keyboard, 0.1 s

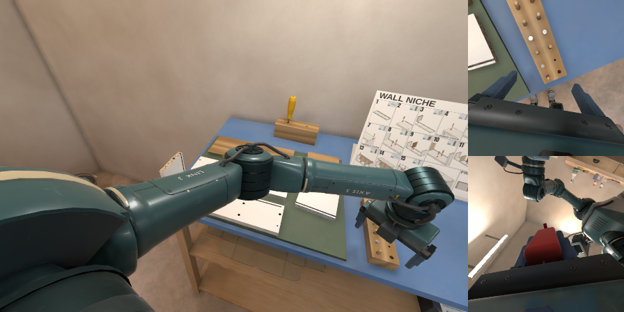R 481 250 98, -87 -26 43, -50 48 -73, 42. L 356 472 272, 16 98 11, 55 0 -83, 110. Base. Head 36 38. Camera 1353, 0 62 79, 100 0 0

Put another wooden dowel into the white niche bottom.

R> x10 L> d1
